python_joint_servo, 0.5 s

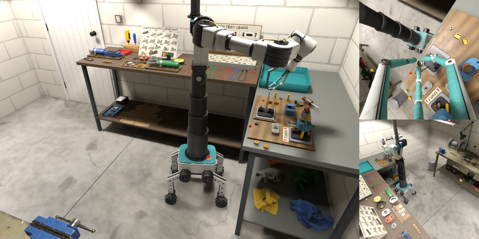R joints 85 41 -90 107 115 -93 80, 423 -115 1041, -48 13 -87, 84 -21 -49, 20, tips 0 -15 198, 15 7 199, -16 8 199. Torso joints 478. Base. Camera 21 -1445 1658, -9 83 -54, 100 9 -2
arm.servo_j([1.485, 0.722, -1.563, 1.866, 2.000, -1.629, 1.401])
arm.gripper.move(0.020)
arm.move_thumb(0.000, -0.015, 0.198)
arm.move_index(0.015, 0.007, 0.199)
arm.move_middle(-0.016, 0.008, 0.199)
torso.move(0.478)
base.move(0.000, 0.000, 0.000)

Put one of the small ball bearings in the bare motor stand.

arm.servo_j([1.318, 0.693, -1.644, 1.771, 1.835, -1.502, 1.313])
arm.gripper.move(0.005)
arm.move_thumb(0.000, -0.014, 0.198)
arm.move_index(0.009, 0.006, 0.197)
arm.move_middle(-0.010, 0.006, 0.198)
